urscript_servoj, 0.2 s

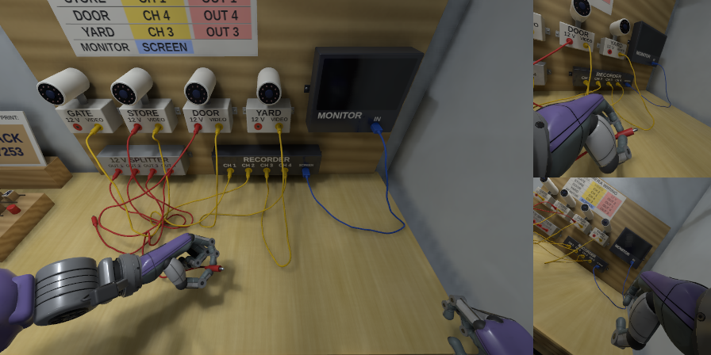R joints -41 20 29 142 69 -8 -35, 284 -299 82, 57 5 -82, 82 7 57, 12, tips 17 28 107, 17 67 108, 6 43 74, -10 40 66. L joints 66 75 -78 127 37 -6 75, 382 102 78, -10 -74 -66, -97 22 -11, 0, tips 18 -35 106, 19 -56 108, 6 -45 63, -10 -43 56. Torso joints 408. Base. Head 0 43. Camera 178 0 514, 74 0 -68, 0 -100 0
servoj([-0.7096, 0.3557, 0.4985, 2.4806, 1.2015, -0.1432, -0.6187]) # right
rq_move(222) # right
set_thumb([0.017, 0.028, 0.107]) # right
set_index([0.017, 0.067, 0.108]) # right
set_middle([0.006, 0.043, 0.074]) # right
set_ring([-0.010, 0.040, 0.066]) # right
servoj([1.1477, 1.3031, -1.3574, 2.2085, 0.6502, -0.1090, 1.3126]) # left
rq_move(254) # left
set_thumb([0.018, -0.035, 0.106]) # left
set_index([0.019, -0.056, 0.108]) # left
set_middle([0.006, -0.045, 0.063]) # left
set_ring([-0.010, -0.043, 0.056]) # left
set_torso([0.408])
set_base([0.000, 0.000, 0.0000])
set_head([-0.0012, 0.7424])

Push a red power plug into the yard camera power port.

servoj([-0.7089, 0.3572, 0.4957, 2.4776, 1.2014, -0.1416, -0.6199]) # right
set_thumb([0.017, 0.027, 0.107]) # right
servoj([0.9589, 1.2201, -1.0726, 2.2272, 0.6467, -0.3105, 1.4724]) # left
rq_move(255) # left
set_thumb([0.019, -0.044, 0.102]) # left
set_index([0.021, -0.047, 0.103]) # left
set_middle([0.006, -0.044, 0.063]) # left
set_ring([-0.010, -0.042, 0.056]) # left
set_torso([0.409])
set_base([0.000, 0.000, 0.0001])
